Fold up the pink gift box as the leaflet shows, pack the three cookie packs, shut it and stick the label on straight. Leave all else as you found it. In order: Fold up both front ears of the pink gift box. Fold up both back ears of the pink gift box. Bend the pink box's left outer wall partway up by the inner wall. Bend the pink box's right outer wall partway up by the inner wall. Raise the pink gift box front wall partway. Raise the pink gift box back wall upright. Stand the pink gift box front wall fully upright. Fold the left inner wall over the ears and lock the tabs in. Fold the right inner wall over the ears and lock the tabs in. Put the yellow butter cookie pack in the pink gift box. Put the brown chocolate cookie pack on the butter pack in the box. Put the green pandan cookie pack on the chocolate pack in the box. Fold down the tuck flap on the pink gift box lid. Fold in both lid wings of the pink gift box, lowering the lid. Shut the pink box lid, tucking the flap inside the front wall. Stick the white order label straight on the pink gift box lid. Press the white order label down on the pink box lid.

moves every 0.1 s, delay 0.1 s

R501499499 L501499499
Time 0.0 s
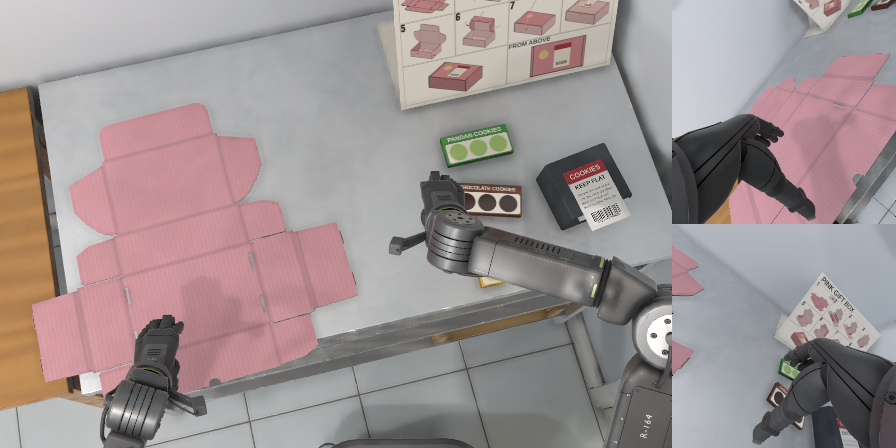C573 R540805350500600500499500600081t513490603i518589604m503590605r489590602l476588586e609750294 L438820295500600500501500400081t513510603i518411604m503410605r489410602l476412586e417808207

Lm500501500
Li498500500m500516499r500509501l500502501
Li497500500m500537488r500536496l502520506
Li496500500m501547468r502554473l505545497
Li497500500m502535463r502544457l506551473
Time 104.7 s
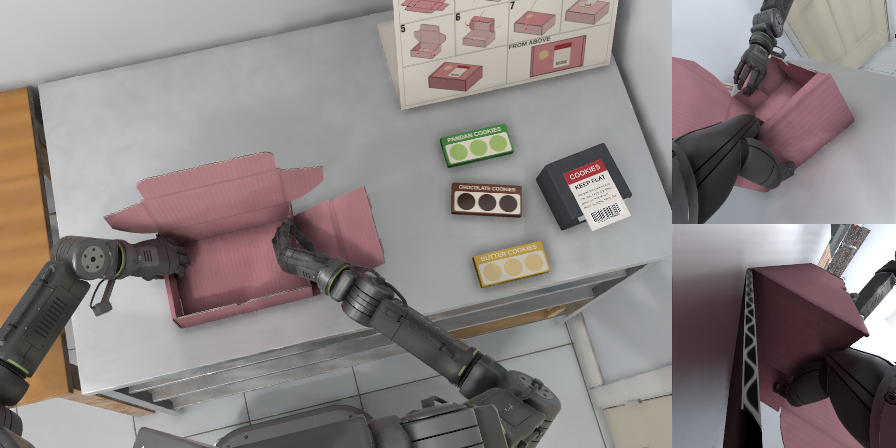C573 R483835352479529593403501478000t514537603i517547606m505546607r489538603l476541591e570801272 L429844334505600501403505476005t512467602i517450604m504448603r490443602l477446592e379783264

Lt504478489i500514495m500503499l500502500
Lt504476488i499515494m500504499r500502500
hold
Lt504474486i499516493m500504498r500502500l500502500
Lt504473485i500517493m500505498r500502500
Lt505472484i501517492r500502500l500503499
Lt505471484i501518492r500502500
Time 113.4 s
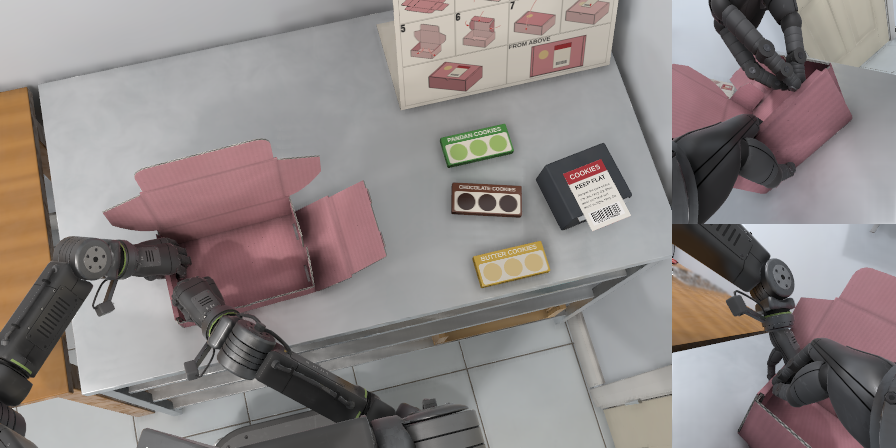C573 R437827318458590511456469584000t512535604i518543606m503541605r489542602l476544592e532812262 L430845334505600502403505476005t512468603i518451605m504450603r490450600l477449591e379783265

hold
Lt502490497
L500505500
hold
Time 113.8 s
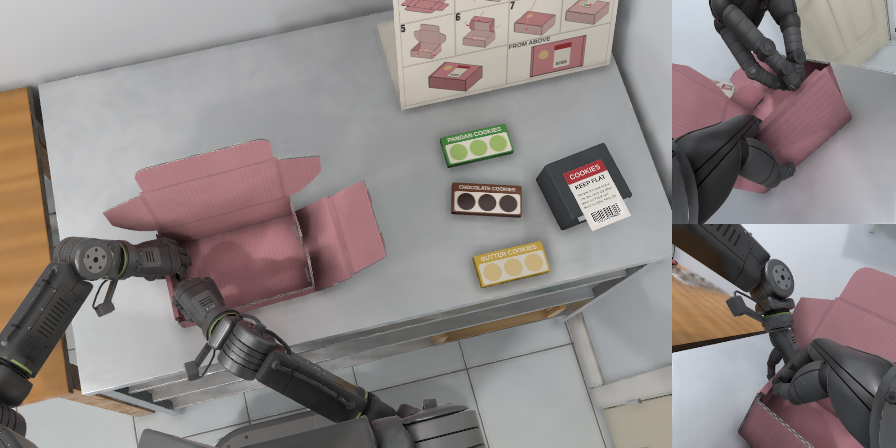C573 R437828318458590512456468584000t512535604i518543606m503541605r489542602l476544592e533812261 L430845334505600502403505476005t512468603i518451605m504450603r490450600l477449591e379783265

Lt503489496m500502499
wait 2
R500516501 L500505500
R500517501
hold
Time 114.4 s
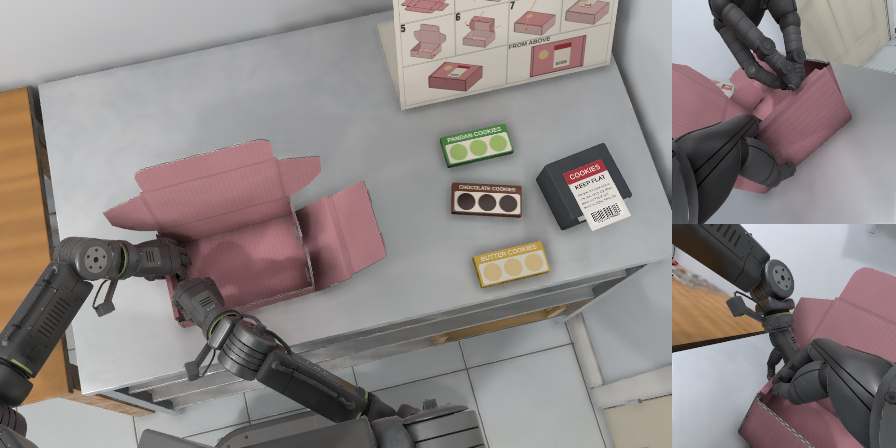C573 R438828318458590512456468584000t512535604i518543606m503541605r489542602l476544592e533812261 L430845334505600502403505476005t512468603i518451605m503450603r490450600l477449591e379783265

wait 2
R500518501
R500519502 L500506500
hold
R500519502 L500505500
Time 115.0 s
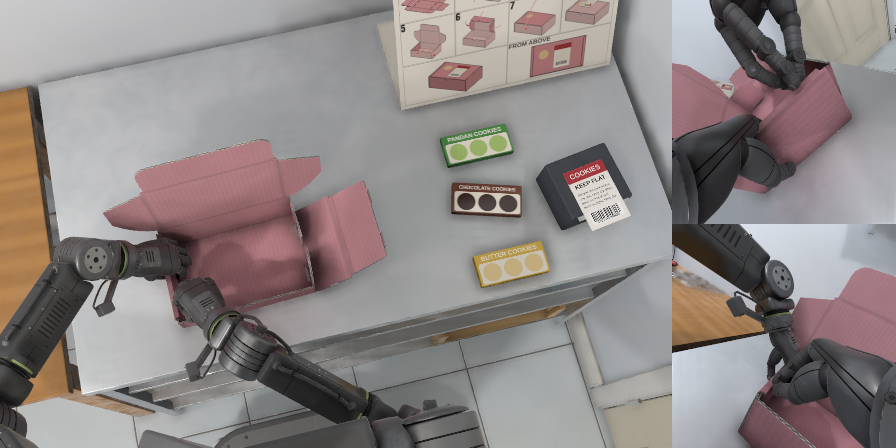C573 R438828317457590512456468584000t513536604i518544606m503541605r489542602l476544592e533812261 L430845334505600502403505476005t512468603i518451605m503450603r490450600l477449591e379783265

L500505500
hold
L500506500
Lt504488496i499508497
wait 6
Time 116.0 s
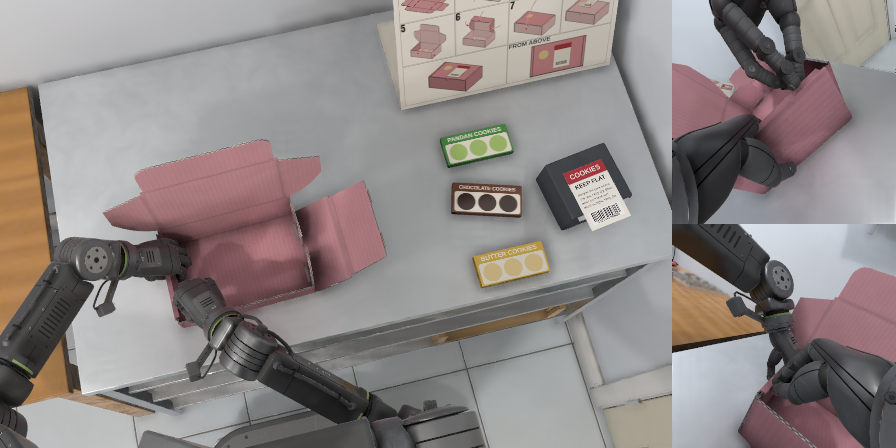C573 R438828317457589512456468584000t513536604i518544606m503541605r489542602l476544592e533812261 L430845334505600502403505476005t513468603i518451605m503450603r490450600l477449591e379783265

hold
R500512501 L500505500t503489497i500506498
R499505501 L500504500t501496499i500503499m500501500
R499498501499500497500 L500503500t500501500i500499500m500499500r500499500
R502491502t500502499i499496499m501500500r500501500 L500502500i500499500l500499500
R516485505500499500500t500494501i500505501m500509502r499509502l498508502e520497520 L500500499t500501500i500498500m500498500r500498500l500497500
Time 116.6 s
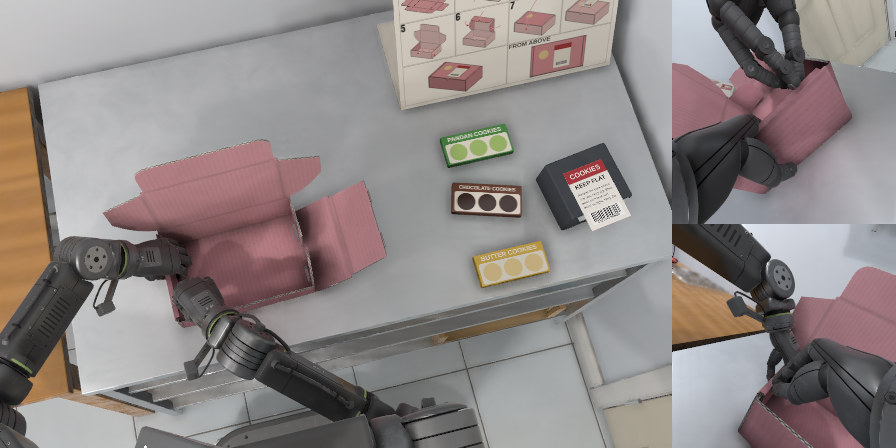C573 R438827318459591511455470584000t512535604i517543606m503541605r489542602l476544592e532813261 L430846334505600501403505476007t513470604i518450605m503450603r490450600l477449591e379783265

R533481509500497501500t500479501i501522502m499520502r500519502l498520502 L500497499t500502500i500498500m500497500r500497500l500497500
R545480513500496502500t500469500i501529500m500533500r499528500l500530499e547492521 L500487499t500504500i500496500m500495500r500495500l500495500
R550481514500496502500t500473499i500527499m500526499r501526498l502520499 L501475499m500497500r500498500
R550481514500496503500i500516498m501516499l501514497 L501466499t500504500i500496500m500499501r500498501l500496500
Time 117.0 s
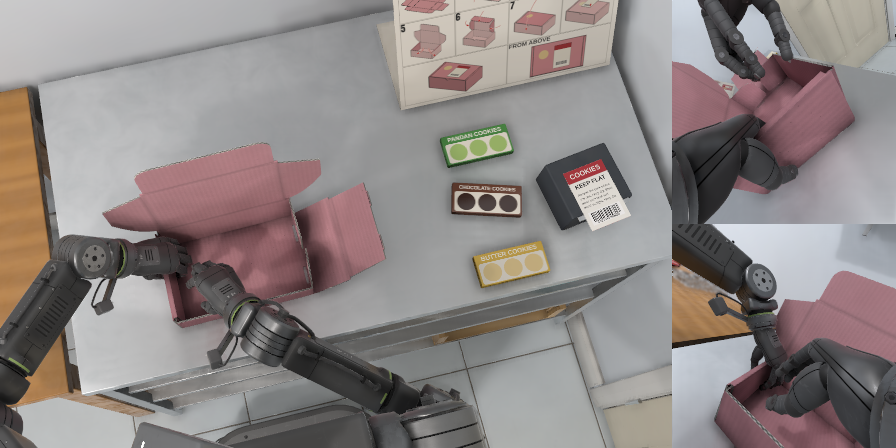C573 R448821322458590510453469583040t512513605i518564608m503566607r489565604l475568593e542811268 L429843334505600501403505476014t513473604i518447605m503446603r490446600l477445591e379783264

R550482515500496502500i500509498m500506499r501508499l502507498 L501464498t500504500m500499501r500498501l500497500
R550487518500496502500 L501464499t500504501m500498502r500497501
R552492522500495502500 L503465500500499500500t500501501i500500501m500499502r500499501l500500501
R553496524500495502500 L511475500500494500500t500496500i500501500m500498501
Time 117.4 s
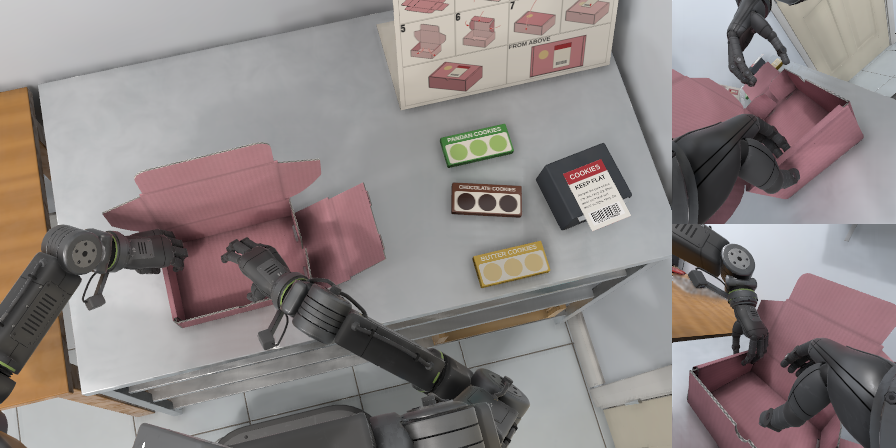C573 R465815327455589508450468580061t512502604i518576605m503576605r490577602l477578591e560806273 L430831334505600501403505476021t512477604i518444605m503444604r490444601l477441591e375779264

R554497525500496503500 L521485500499488501500t500499500i500501500m500501500l500501500
R553498524500496503500 L528494500499483501500m500501500e503500505
R553498524500496502500 L531496501499481502500t500502500
R553498524500496502500 L531496501499481502500
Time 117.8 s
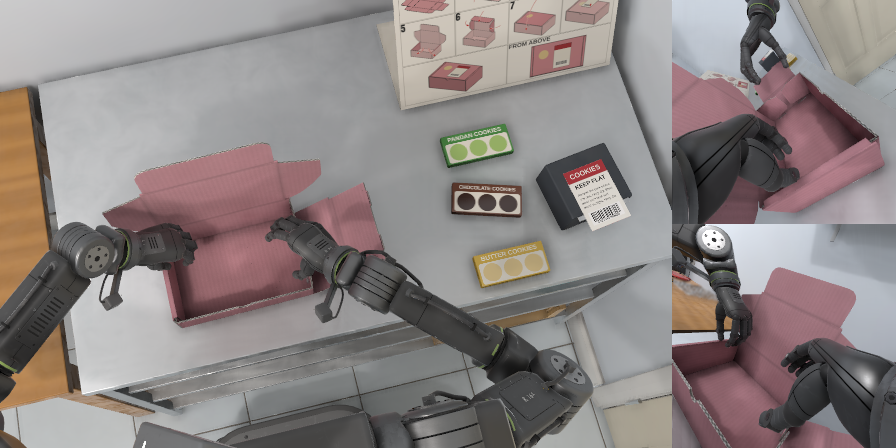C573 R484815336452587505446466577062t512502604i518576605m503576605r490577602l477578591e580793278 L436825335503600501407503462019t512476604i518445605m503444605r490444602l477442592e374777265

R551498523499496502500 L530496501499481501500
R545498518499495503500 L527497501499484501500
R539500513500494503500 L522497500500486501500
R535501509500495503500e517458509 L519497500500488501500
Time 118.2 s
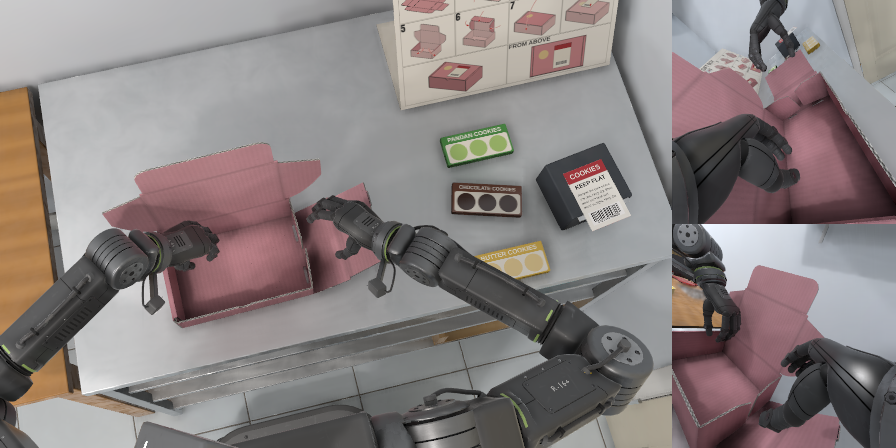C573 R501814344449586501442465574062t512502604i518576605m503576605r490577602l477578591e595773283 L446824336501600500418501443020t512477604i518445605m503444605r490444602l477442591e377779267

R537502509499495503500e511480496 L514506499500491500500t500495500i500504500m500505500r500505500l500505500
R541502510499493504500e505504483 L509520499500495500500
R545502510500490506500 L503534499t500495500i500504500m500505500r500505500l500505500
R550500510501489507500 L500542499t500496500i500504500m500505500r500505500l500505500
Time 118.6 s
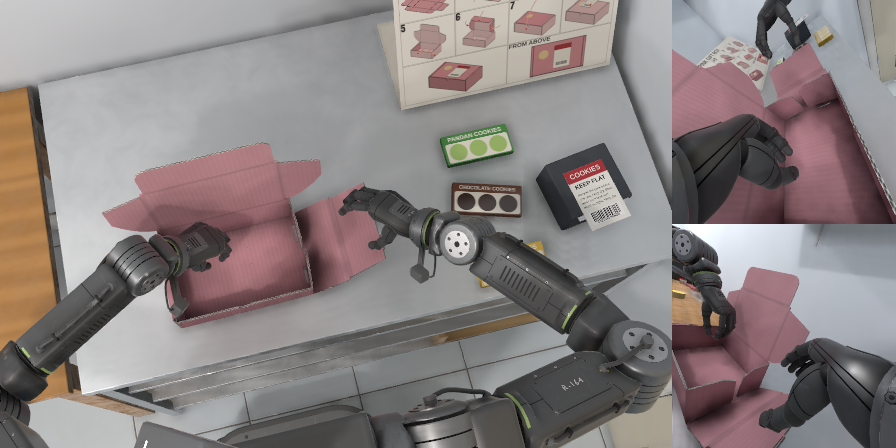C573 R514815348446584496438464570062t512502604i518576605m503576605r490577602l477578591e600763283 L451828336501600500424500435012t512473604i518448605m503449605r490448602l477447591e381782268

R549504510501489507500 L499542498t500496500i500504500m500505500r500505500l500505500
R542514509500490506500 L499534498t500496500i500504500m500505500r500505500l500505500
R533525507500490505500 L499526499t500495500i500505500m500505500r500505500l500505500
R528530507500491505500 L499521499t500495500i500505500m500505500r500505500l501505500
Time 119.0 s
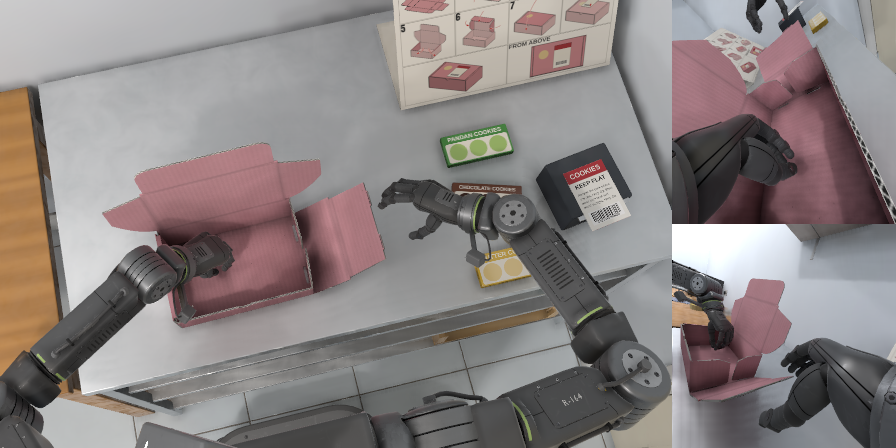C573 R531818351441580489433458562062t512502604i518576605m503576605r490577602l477578591e598770277 L451841336501600500424500435003t513469605i518452605m503454605r490454602l476452592e384787266

R521530506500492504500 L499517499t500495500i500505500
R507523504499493503500 L499510499t501493498i500504499m500502499
R495516502500495502500 L500504499t502480491i499511495m500506497
R492508501 Lt504469482i498517491m501509495
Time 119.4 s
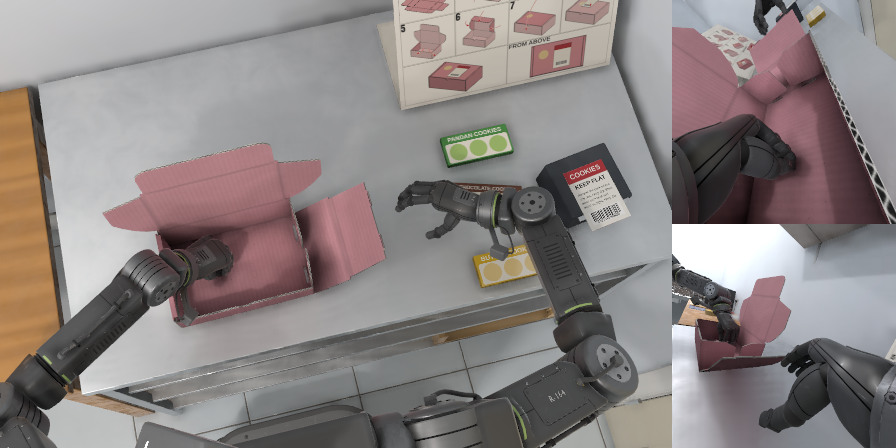C573 R537827354438576483430455555062t512502604i518576605m503576605r490577602l477578591e591779281 L451846336500600500424500435000t513464605i518457606m503458605r490458602l477457592e385788266

R495503500500499500500 Lt506465476i497521489m501510494
Lt506468478
hold
R499499499 Lt506470480i497518490
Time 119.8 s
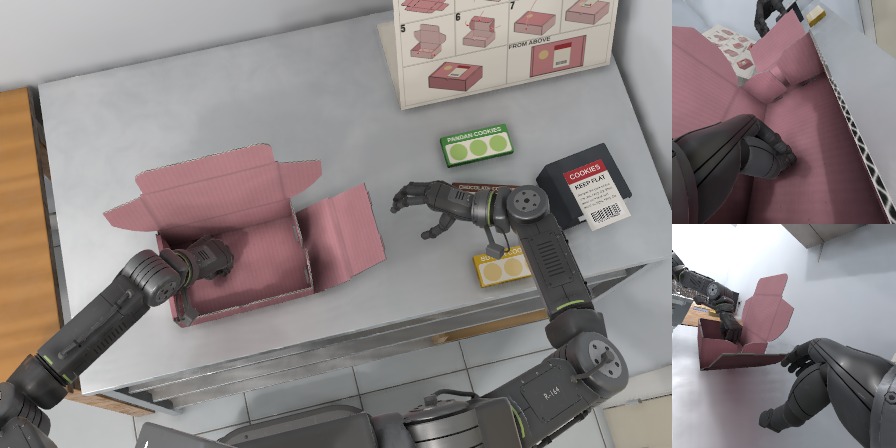C573 R535829354437576482429454554062t512502604i518576605m503576605r490577602l477578591e589781283 L451846336501600500424501435000t512458602i518460604m504459604r490458602l477457592e386789266

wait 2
R498499499
Lt505475484i498514492m500509496
R498499498 Lt503483490i499509496m499506498
Lt501491495i500505498m499503499
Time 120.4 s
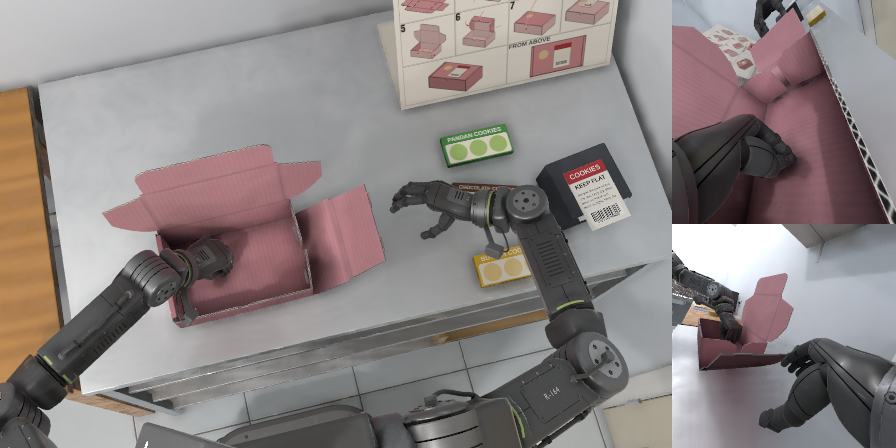C573 R535828354438576482429455554062t512502604i518576605m503576605r490577602l477578591e589781283 L451846336501600500424501435000t512458602i518460604m504459604r490458602l477457592e386789266

Lt500500499i500500501m499500501
Lt499507502i498496502
Li499497501
L499503499t499506501
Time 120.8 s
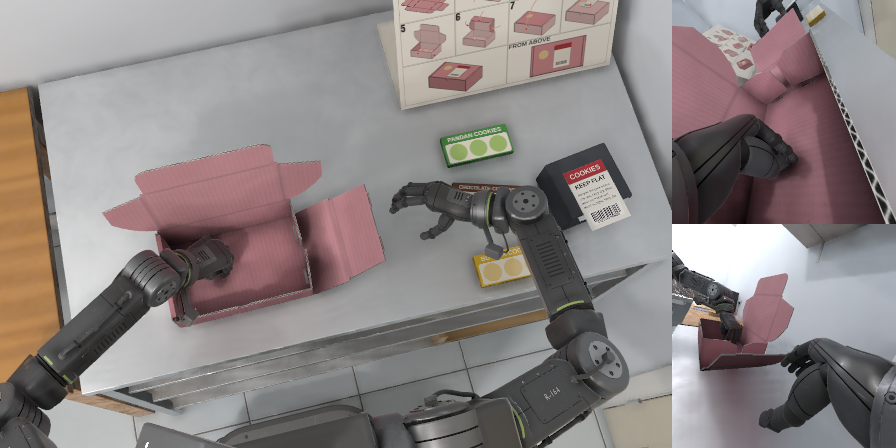C573 R535828354438576482429455554062t512502604i518576605m503576605r490577602l477578591e589781283 L451846336501600500424501435000t512456601i519460605m503460604r490458602l477457592e386789266

L499505499i501498501
hold
L498505498t498505501
Li502496501
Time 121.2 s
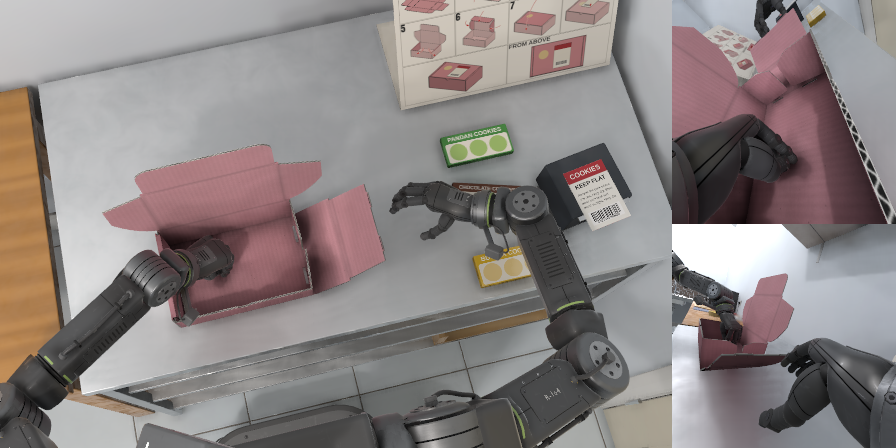C573 R535828354438576482429455554062t512502604i518576605m503576605r490577602l477578591e589781283 L452846336501600500424501435000t512458600i519461605m503461604r490458602l477457592e386789266

hold
hold
Lt497505501
Li502496502
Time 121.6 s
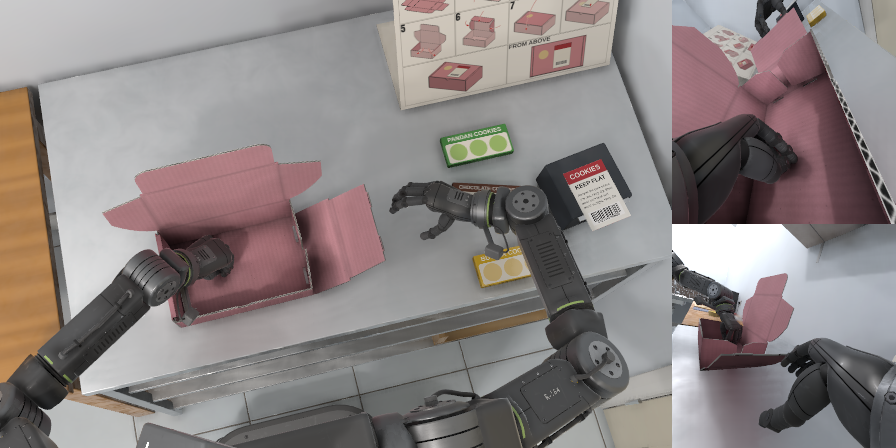C573 R535829354438576482429455554062t512502604i518576605m503576605r490577602l477578591e589781283 L451846336501600500424501435000t512458600i520461604m503461604r490458602l477457592e386789266

hold
R493504497499500503500 L499506497t496505501i502495502
R486510493499501506500e492510498
R480515490498501509500e488516496 L499506497t496505500
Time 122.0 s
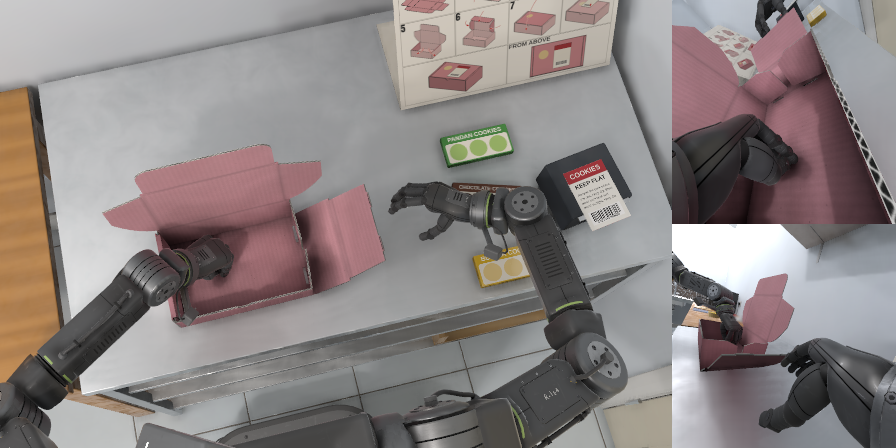C573 R534829353436575482430454555062t512502604i518576605m503576605r490577602l477578591e588782283 L451846336501600501424501435000t512458599i520461604m503461604r490458602l477457592e386789266

R479516489498502510500e486517495 Li503494502
R479507490499501508500
R479495492
R480485494500500501500 Lt495505501
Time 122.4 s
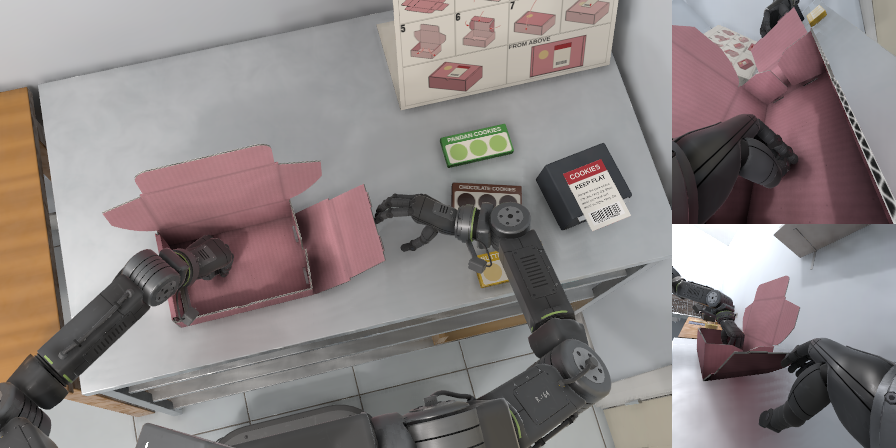C573 R526833350428567482436448557062t512502604i518576605m503576605r490577602l477578591e584787281 L451846336501600501424501435000t512459598i520462604m503462604r490458602l477457592e386789266

R480481495
R477481495503498501500
R472481496506494503500
R467481496509492504500 Lm500497501
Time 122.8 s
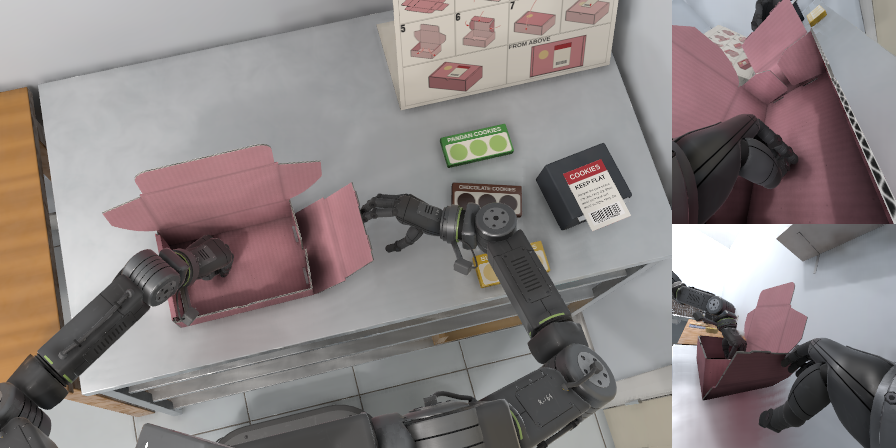C573 R519827348428567482436446555062t512502604i518576605m503576605r490577602l477578591e586786279 L451846336501600501424501435000t512459598i520462604m503462604r490458602l477457592e386789266

R466482497510491504500
R465486497510490504500e487508512
R466492497510490504500e484509514
R465497497510490503500i499501500
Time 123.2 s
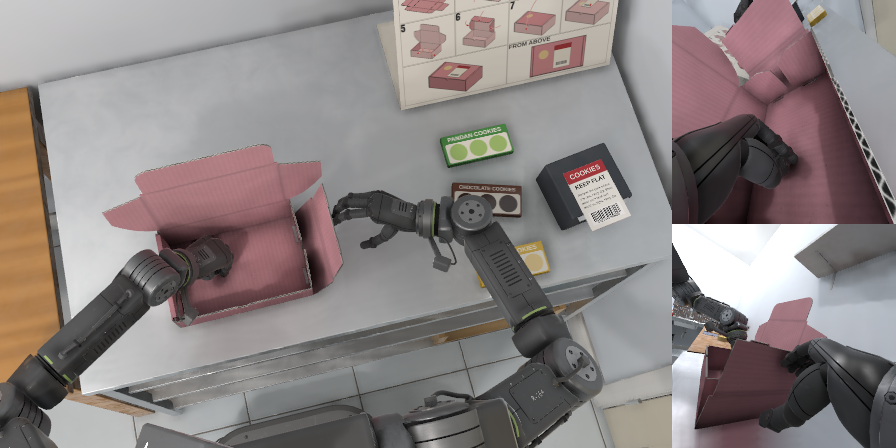C573 R507822347427566481433437541062t512502604i518576605m503576605r490577602l477578591e582789282 L451846336501600501424501435000t512459598i520462604m503461604r490458602l477457592e386789266

R465499498511491503500
R465499497511491503500
R466500497510491504500t500501500i500501500
R471504499511490503500
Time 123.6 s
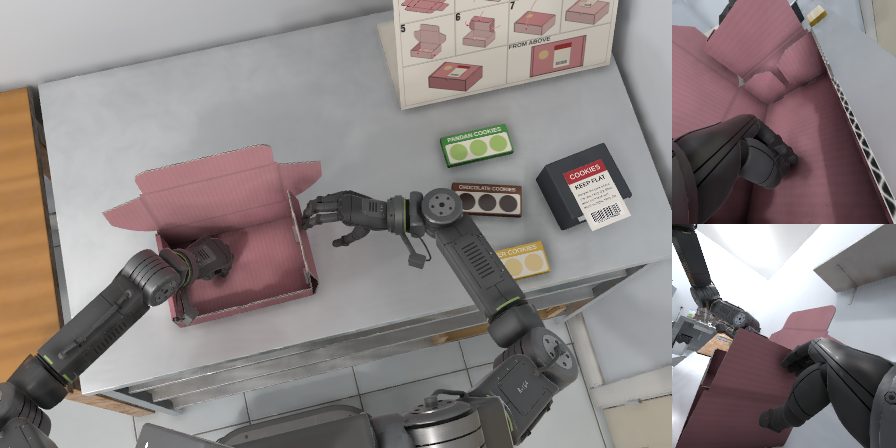C573 R495821346426565481432430524062t512502604i517576605m503576605r490577602l477578591e575793286 L451846336501600501424501435000t512459598i520462604m503461604r490458602l477457592e386789266

R477509500512490502500
R482514501513489501500
R484515502513489500500
R488512502510492500500
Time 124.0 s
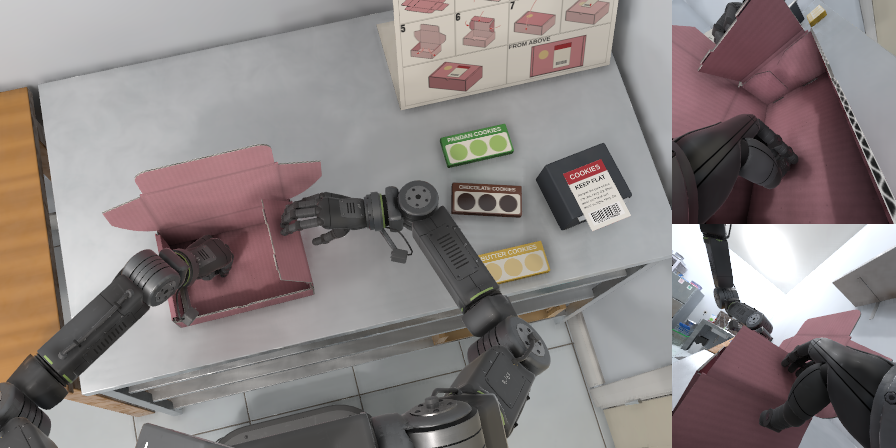C573 R488825346427565481433426505062t512503604i517577605m503577605r490577602l477578591e566796291 L451846336501600501424501435000t512459598i520462604m503461604r490458602l477457592e386789266

Ri500499500m500499500
Rm500499501
Rm500499501
hold
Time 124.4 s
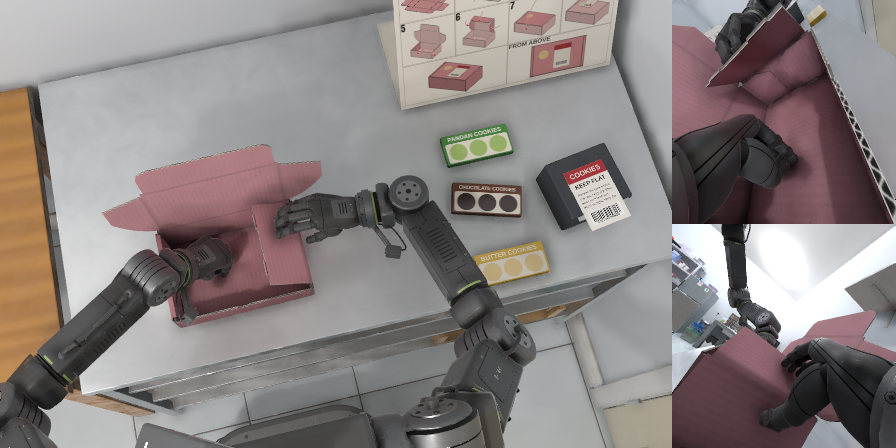C573 R486827347427566482433426497061t512503604i517576605m504577605r490577602l477578591e561796294 L451846336501600501424501435000t512459598i520462604m503461604r490458602l477457592e386789266

Rt500503500i500498500m500498500r500499500l500499501
R499502500501499500500t500507500i500495500m500493500r500493500l500493501 Lm500498501
R500505501502498502500m500490500r500490500l500491501
R500508501503497503500t500506500i500495500r500495500e492498508
R500508501503496503500t500504500i500495500m500495500r500496500e491497510
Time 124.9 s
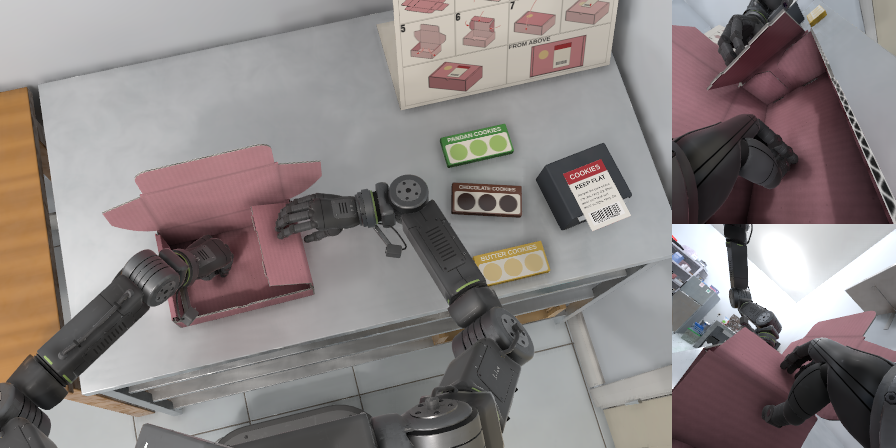C573 R486828347426565482434425495052t512509604i517572605m504573606r490569602l477570592e561796294 L451846336501600501424501435000t512459598i520461604m503461604r490458602l477457592e386789266

R500509501503496503500i500495500m500495500e491496511
R500509502503496503500t500502500e491497511
R500509501503497503500r500499500e492497510
R500508501503498502500t501505500m500499499r500498500l500498500e494497509 L499507497
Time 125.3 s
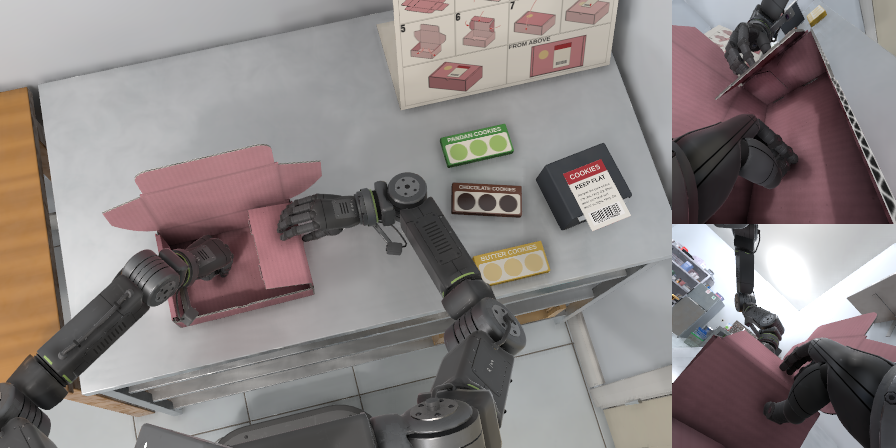C573 R486831348424563481438422489046t512512604i517569605m504572606r490567602l477569592e558795298 L451846336501600501424501435000t512459598i520461604m503461604r490458602l477457592e386789266

R500507501503498501500t501507500i500496500m500498499e495496508
R500507501502498499500i500494500r500499500l500498500e495496508 L499506497
R497507500503499493500t500504500i500492500m500497500r500498499l500498500e502495505
R495506499504499486500t499503500i500493500r500499500e511493503
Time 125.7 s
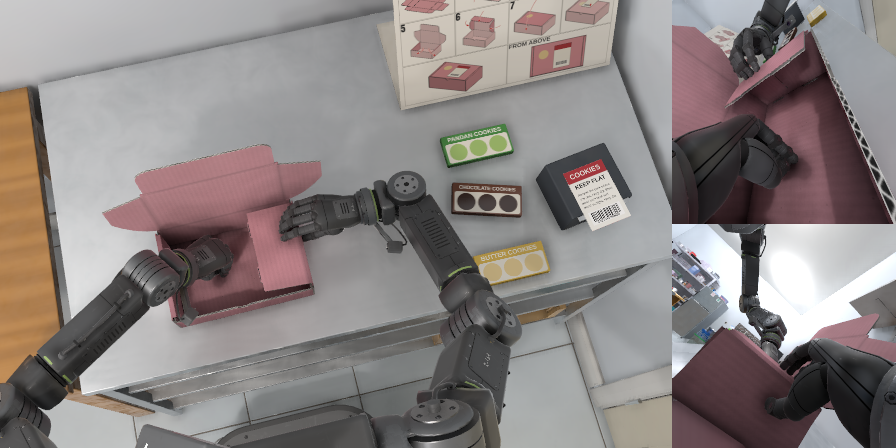C573 R486833348424562481440422485041t514517604i518570606m504571605r490568602l477567592e556794300 L451846336501600501424501435000t512459598i520461604m503461604r490458602l477457592e386789266

R493504499505500480500m500498500
R493504498505500478500r500499500 Lt496505501
R492503498506500477500t499499500i500496499
R491503497506500477500i500498500m500501500
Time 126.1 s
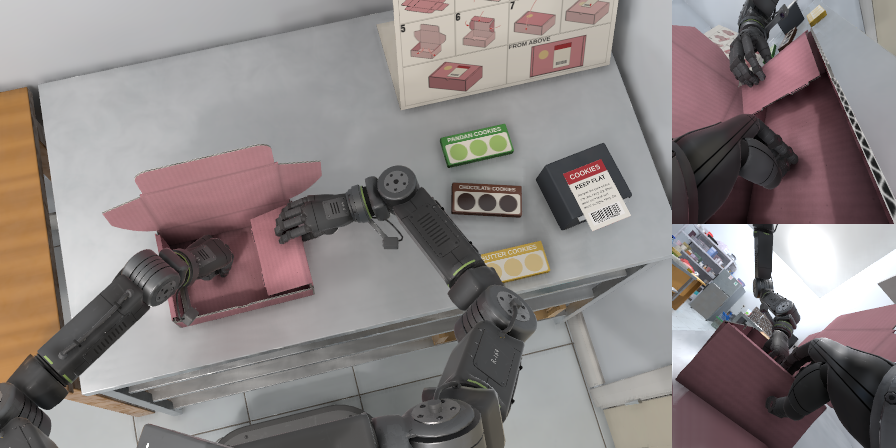C573 R485834348438577484426436481038t513518604i518567606m504569605r490567602l477566592e561791301 L451846336501600501424501435000t512459598i520462604m503461604r490458602l477457592e386789266

R492505498506500479500i500499500
R494507498505501482500t501502500i500501500m500501500r500501500
R496509499504500484500t501502500m500498500r500500501
R496510498504500485500m500497500
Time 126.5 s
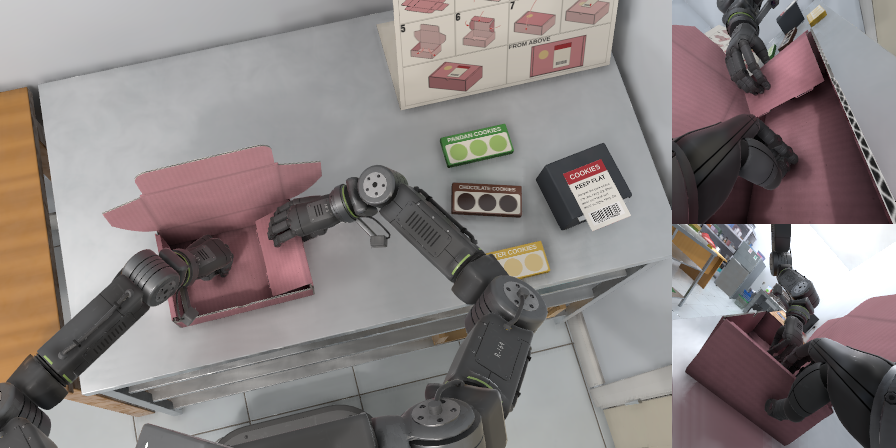C573 R483836348461592490411460477042t513515604i518568605m504570605r490567602l477565592e564787304 L451846336501600501424501435000t512460597i520462604m503462603r490458602l477457592e386789266

R497510499504500485500m500496500r500499500
R497510498504500485500t500502500m500499500
R498510499503500488500t501518496i500490499m500496499r500497499
R500510499502500491500t502532489i499483497m500492498r500496499
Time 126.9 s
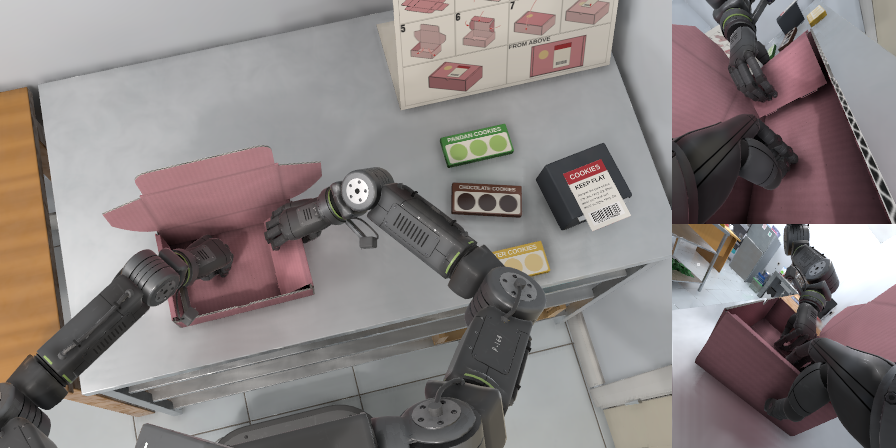C573 R483840348478597495406477476040t513515604i518568605m504568605r490567602l477565592e564785307 L451846336501600501424501435000t512460597i520461604m503462603r490458602l477457592e386789266

R501509500501500494500t504537485i499480496m500490498r500495499
R500509499501500495500r500495499
R499507499501500496500t504529487i500482495m500492499r500496500l500494500 L500506497
R499507499501500496500i500481494r500496500
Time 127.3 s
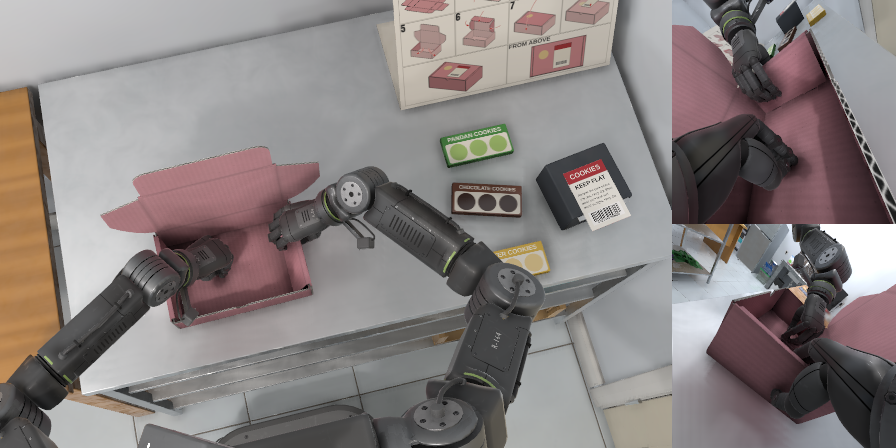C573 R485842348486599496404485476020t513528602i517560604m504561604r490561601l477565592e563784308 L451847336501600500424501435000t512460597i519463604m503462603r490458602l477457592e386789266

R500507499m500492498
R501507499500500497500t504529485i499482495r500496499
R502507500500500497500
R502507500500500496500
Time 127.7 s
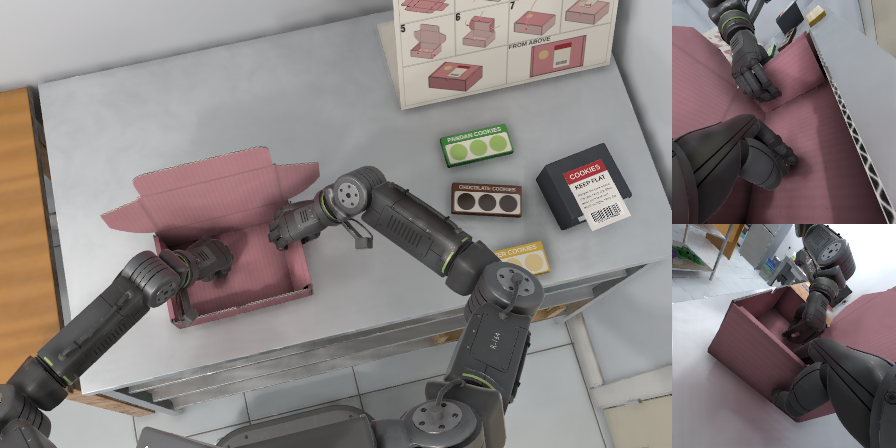C573 R485842348489599497404488475019t513528602i517560604m504560604r489560601l477560592e563783309 L451846336501600500424501435000t512460597i520463604m503462603r490458602l477457592e386789266

R502507500501500496500
R503508500501500496500
R504508500
R505508501500500496500
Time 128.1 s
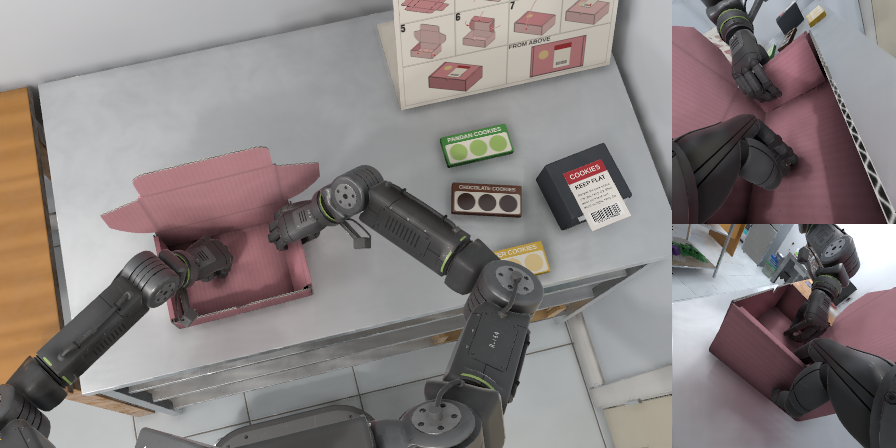C573 R485842348492600499404492475019t513529602i517560604m504561604r489561601l477560592e563783309 L451846336501600501424501435000t512460597i520462604m503462603r490458602l477457592e386789266

hold
R504508501500501497500
hold
hold
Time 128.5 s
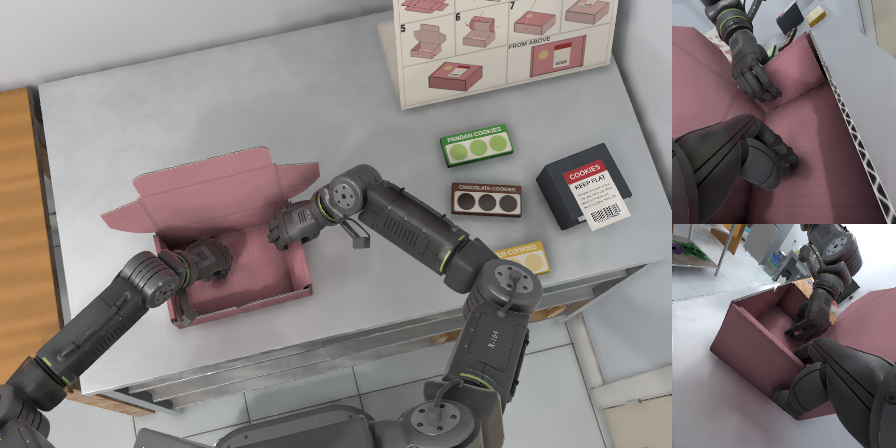C573 R485842348493600499403493475019t513530602i517561604m504561604r489561601l477560592e563782310 L451846336501600501424501435000t512460597i520462604m503462603r490458602l477457592e386789266

hold
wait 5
R505508501499500502500
R506508501498500506500
R506508501497501510500
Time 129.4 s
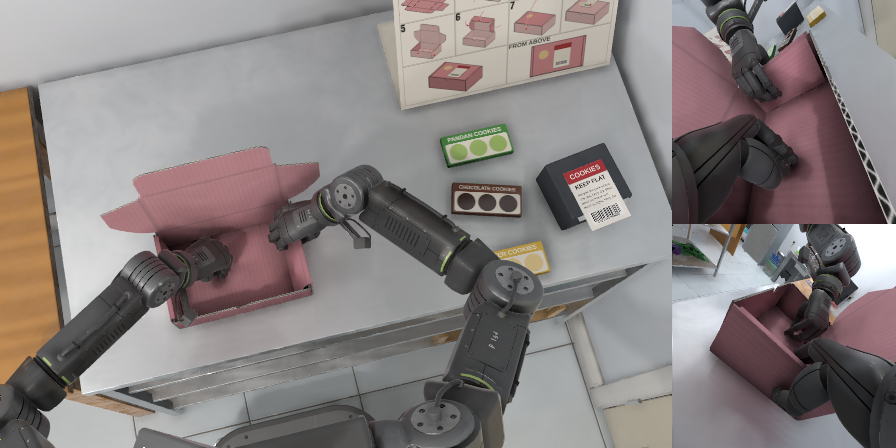C573 R485842348491600498404491475019t513530602i517561605m504562604r489561601l477560592e563783309 L451846336501600501424501435000t512460597i520462604m503462603r490458602l477457592e386789266

R506508501497501510500t504527486l500498500
R505508501498501504500e501501498
R503507500500500496500
R502507500502500491500
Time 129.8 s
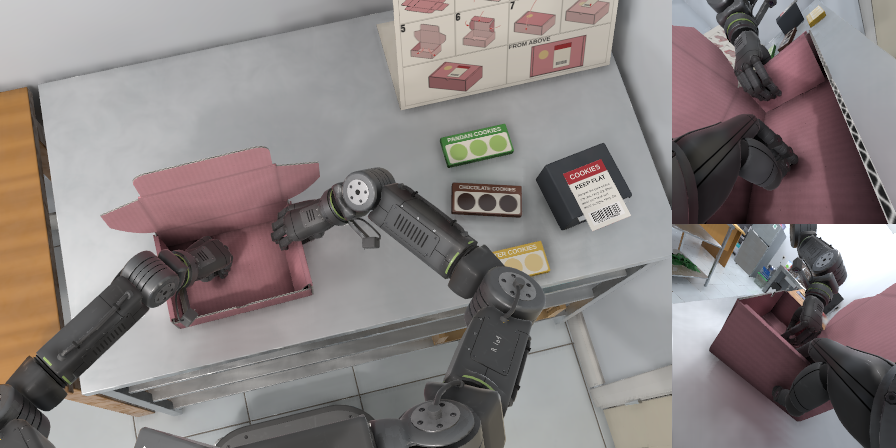C573 R486842348482598495405481475018t513532601i517562605m504562604r489562602l477561592e564784307 L451846336501600500424501435000t512460597i520462604m503462603r490458602l477457592e386789266

R502507500503501489500
R502507500502501488500
R502508500502501488500
R502508500502501488500
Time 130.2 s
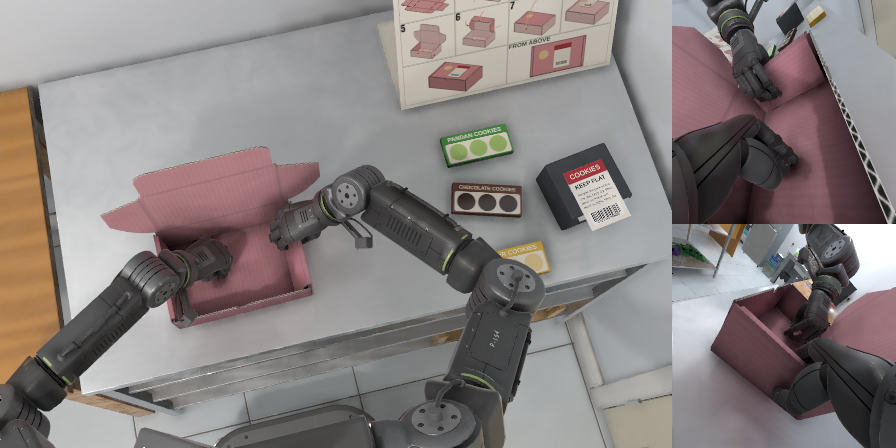C573 R485842348493600499404493475019t513531602i517562605m504562604r489562601l477560592e563782310 L451846336501600501424501435000t512460597i520462604m503462603r490458602l477457592e386789266

R503508500502501489500
R504508501500501497500
R505509501499500504500
R506509501498501506500
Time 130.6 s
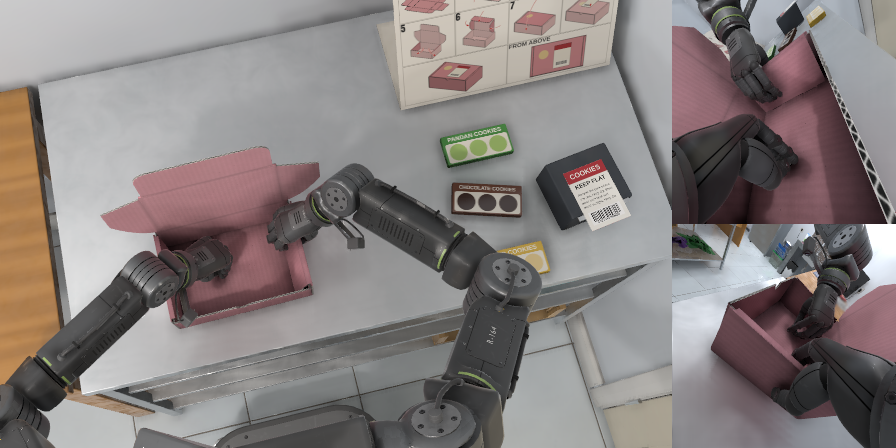C573 R485842348499600500403499475019t513530602i517561604m504561603r489561601l477559592e562780312 L451846336501600501424501435000t512460597i520462604m503462603r490458602l477457592e386789266

hold
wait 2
R504506501
R504504500
R504502500
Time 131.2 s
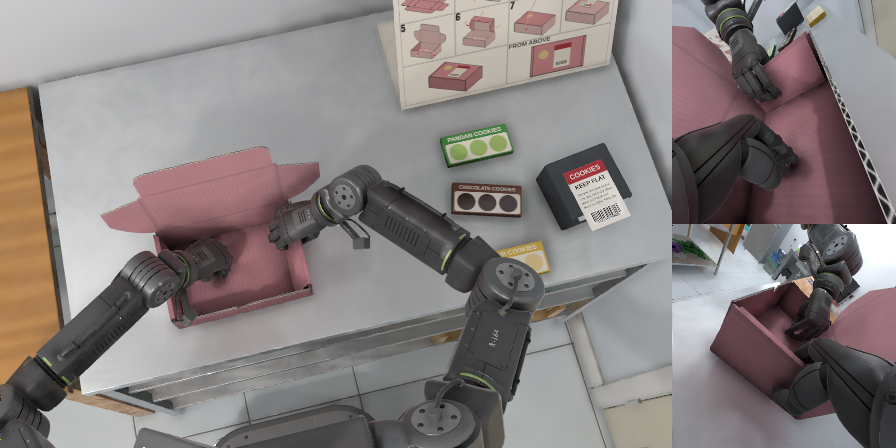C573 R485842348494600499403494475018t513530602i517561604m504562604r489561601l477559592e563782310 L451846336501600501424501435000t512460597i520462604m503462603r490458602l477457592e386789266

R504500500
R504500500500500499500
hold
hold
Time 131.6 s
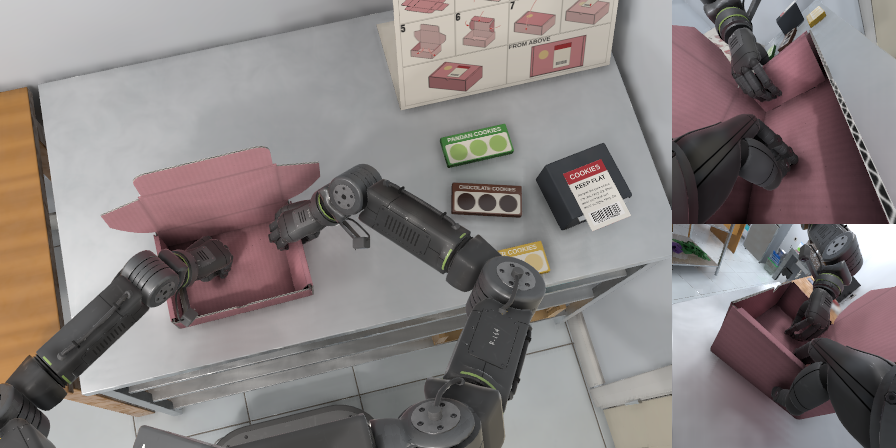C573 R486842348495600499403494475018t513531602i517561605m504561604r489561601l477559592e564781310 L451846336501600500424501435000t512460597i520462604m503462603r490458602l477457592e386789266

hold
Rt504528485i500479494m500489498l500497500 L499506498
hold
hold
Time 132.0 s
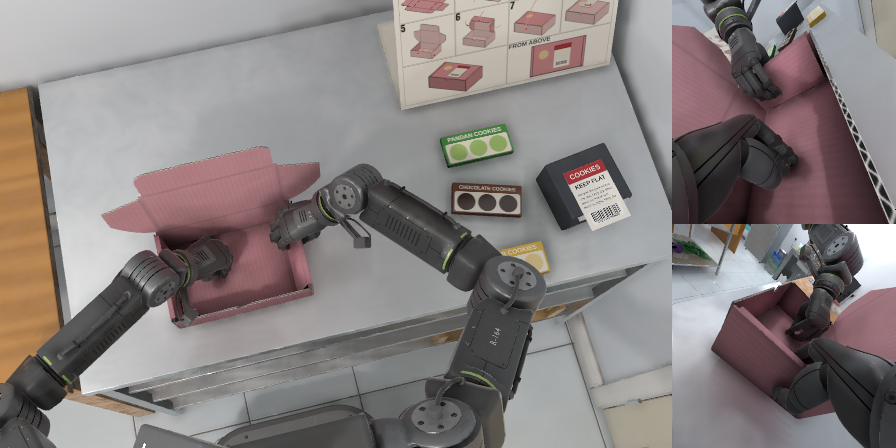C573 R486842348495600499403494475016t513532602i517560605m504560604r489560601l477559592e564781310 L451846336501600500424501435000t512460597i520462604m503462603r490458602l477457592e386789266

hold
Rt504527484r500497500l500497500
Rt505529483i500480494m500490497r500497500
hold
